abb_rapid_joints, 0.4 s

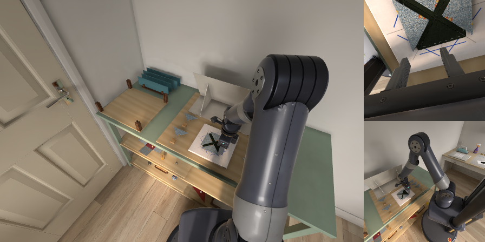R joints 0 41 101 0 39 -66, 460 -1 73, -1 0 -100, 91 -42 -1, 56. Torso joints 528. Base. Head 5 49. Camera 19 161 751, 66 6 -75, 9 -100 0
MoveAbsJ [0.3,40.8,100.8,0.2,38.7,-65.9], vmax, fine, tool0;
g_MoveTo 56.1;
Set_torso [528.5];
Set_base [0.0,0.0,0.0];
Set_head [5.4,48.7];

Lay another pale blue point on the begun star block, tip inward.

MoveAbsJ [15.3,38.4,106.6,0.2,35.4,-80.3], vmax, fine, tool0;
Set_head [5.3,48.6];
